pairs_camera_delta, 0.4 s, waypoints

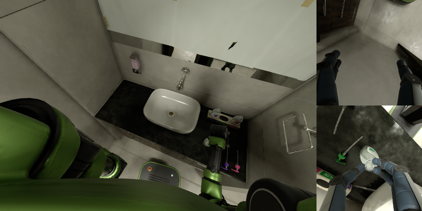R 389 237 819, 0 52 85, -94 29 -18, 14, tips 0 -17 145, 12 16 146, -12 14 146. L -551 290 800, -17 42 89, -5 90 -43, 126, tips 0 75 145, 12 -74 147, -12 -74 146. Base. Camera 955, 0 -53 -85

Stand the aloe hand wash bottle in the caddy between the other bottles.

R: position x=+2 y=-10 z=-12 grip=-14 thumb thumb_x=+0 thumb_y=+7 thumb_z=-3 index index_x=+0 index_y=-7 index_z=-2 middle middle_x=+0 middle_y=-6 middle_z=-2 | L: position x=+0 y=+0 z=+0 index index_x=+0 index_y=+0 index_z=+0 middle middle_x=+0 middle_y=-1 middle_z=+0 | base forward=+0 left=+0 turn_left=+0.0
